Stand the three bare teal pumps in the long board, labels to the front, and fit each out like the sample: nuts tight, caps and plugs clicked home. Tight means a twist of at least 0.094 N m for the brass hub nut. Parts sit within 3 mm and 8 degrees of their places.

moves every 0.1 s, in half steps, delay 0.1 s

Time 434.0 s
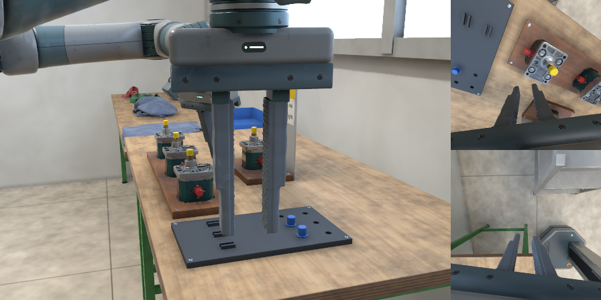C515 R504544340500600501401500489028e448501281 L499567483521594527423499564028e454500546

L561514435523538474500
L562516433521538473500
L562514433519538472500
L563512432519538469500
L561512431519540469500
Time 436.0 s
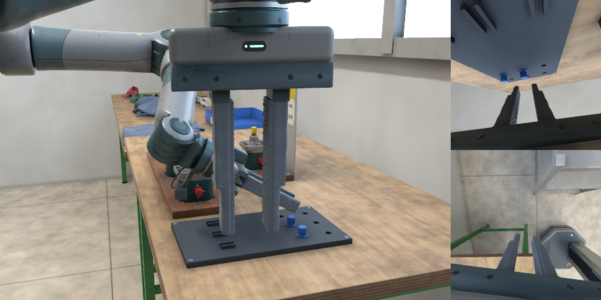C515 R504544340500600501401500489028e447500281 L533579446586550510488499599028e466509516

hold
L497508501
L497516501
L497526501498500499500
L497530501
L497532501
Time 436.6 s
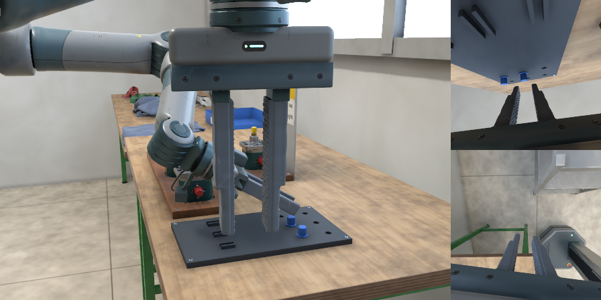C515 R504543340500600501401500489028e447500281 L533581446586550510489499599028e466511516

L497530501
hold
L497510501
hold
hold
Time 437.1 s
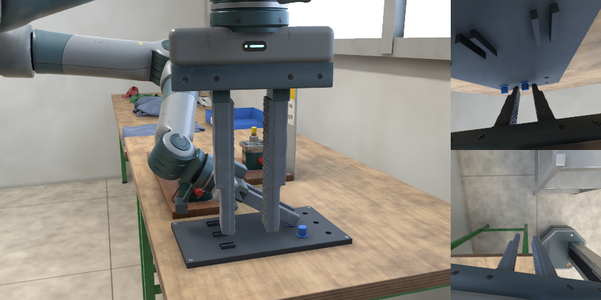C515 R504543340500600501401500489028e447500281 L533587446586550510489500599028e466515515

hold
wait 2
L498498499e503494490
Le503494490
hold
hold
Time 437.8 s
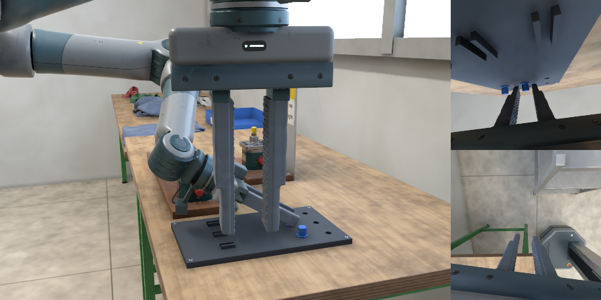C515 R504543340500600501401500489028e447500281 L533587446586550510489500599028e466514515

hold
L499496502500500500472
hold
hold
hold
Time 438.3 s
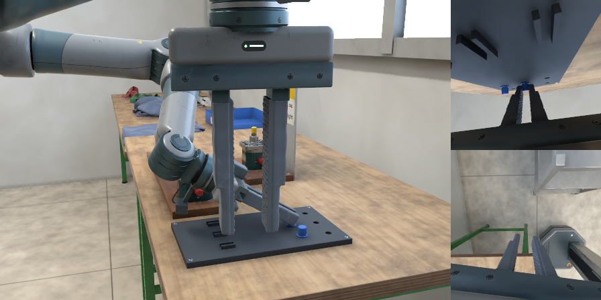C515 R504543340500600501401500489028e447500281 L533587446586550510489500599014e466514515

L497496501
L497486501
L496472503500498500500
L491456513499492506500
L481446528497482514500
Re504500502 L461446561495474522500e495452531
